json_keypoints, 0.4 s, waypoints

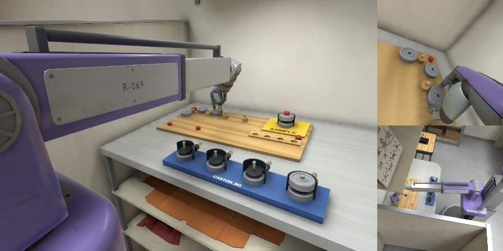R 872 163 31, 0 0 -100, 66 75 0, 23, tips 15 16 122, 15 73 123, 6 35 83, -8 30 75, -17 31 67. Base. Camera 28 -292 365, 75 54 -39, 57 -82 -7
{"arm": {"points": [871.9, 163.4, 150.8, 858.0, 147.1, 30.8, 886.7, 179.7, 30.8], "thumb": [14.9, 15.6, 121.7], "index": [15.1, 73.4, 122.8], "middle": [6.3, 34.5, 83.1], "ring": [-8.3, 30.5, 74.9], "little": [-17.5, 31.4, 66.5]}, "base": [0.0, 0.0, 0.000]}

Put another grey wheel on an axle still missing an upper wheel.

{"arm": {"points": [871.9, 163.4, 154.8, 862.9, 152.7, 34.8, 881.7, 174.1, 34.8], "thumb": [17.1, 37.4, 116.7], "index": [17.7, 50.9, 118.8], "middle": [6.4, 32.5, 76.6], "ring": [-8.2, 28.9, 69.0], "little": [-16.5, 30.3, 60.0]}, "base": [-0.1, 0.1, 0.000]}
